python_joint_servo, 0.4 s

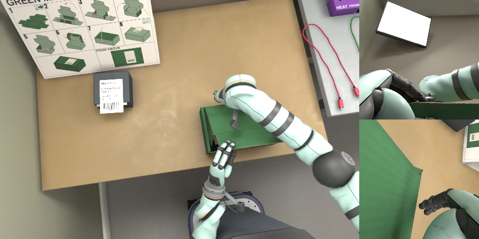R joints 72 1 -37 46 68 -108 24, 559 14 925, -16 -50 -85, 58 65 -49, 81, tips 13 -6 103, 18 89 104, 3 89 106. L joints -9 3 -25 117 2 20 20, 416 59 1036, 78 -62 -1, -33 -39 -86, 20, tips 13 -22 104, 17 -55 106, 4 -54 106. Torso joints 293. Base. Camera 358 208 1810, 20 -3 -98, -14 -99 0
right.servo_j([1.259, 0.015, -0.648, 0.812, 1.192, -1.879, 0.415])
right.gripper.move(0.081)
right.move_thumb(0.013, -0.006, 0.103)
right.move_index(0.018, 0.089, 0.104)
right.move_middle(0.003, 0.089, 0.106)
left.servo_j([-0.162, 0.046, -0.429, 2.039, 0.033, 0.349, 0.348])
left.gripper.move(0.020)
left.move_thumb(0.013, -0.022, 0.104)
left.move_index(0.017, -0.055, 0.106)
left.move_middle(0.004, -0.054, 0.106)
torso.move(0.293)
base.move(0.000, 0.000, 0.000)

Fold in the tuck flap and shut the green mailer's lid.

right.servo_j([1.257, 0.016, -0.649, 0.816, 1.192, -1.880, 0.417])
right.move_thumb(0.014, -0.006, 0.102)
right.move_index(0.018, 0.089, 0.105)
left.servo_j([-0.148, 0.029, -0.435, 2.009, 0.025, 0.360, 0.336])
left.gripper.move(0.006)
left.move_thumb(0.013, -0.028, 0.104)
left.move_index(0.017, -0.046, 0.106)
left.move_middle(0.004, -0.045, 0.106)
